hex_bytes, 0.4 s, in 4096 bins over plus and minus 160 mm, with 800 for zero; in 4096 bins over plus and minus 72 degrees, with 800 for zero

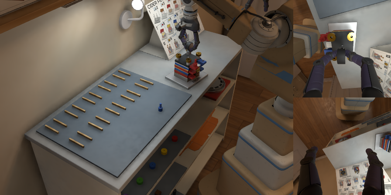R 505 605 1409, 0 100 0, -85 0 -53, 126, tips 0 -74 146, 0 74 147. L 190 709 1262, 4 100 -1, -72 4 69, 10, tips 0 13 145, 0 -14 146. Base. Camera 871, 0 62 78, 100 0 0

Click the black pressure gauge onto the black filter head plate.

7FD80680080080080000080080080080080080081480589F800800800FFB8008008008007FF7F1800800800
